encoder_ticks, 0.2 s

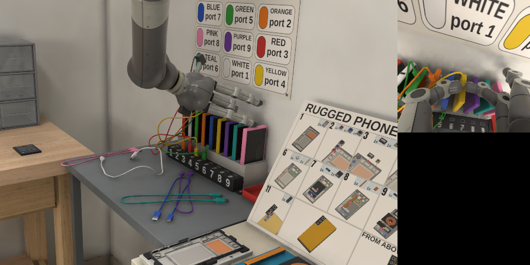R joints 54 73 49 105 33 -60 37, 778 -213 178, 81 -33 -49, -27 -94 20, 4, tips 0 -15 160, 30 94 177, 0 12 161, -30 99 174. Torso joints 918. Base. Camera -263 -810 473, 80 53 -29, 56 -83 4
2657,2880,2608,3238,2420,1360,2465,4,0,-15,160,30,94,177,0,12,161,-30,99,174,918,0,0,2048

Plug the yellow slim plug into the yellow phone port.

2669,2897,2607,3226,2384,1396,2473,0,0,-4,153,30,93,177,0,-4,152,-30,95,176,918,0,0,2048
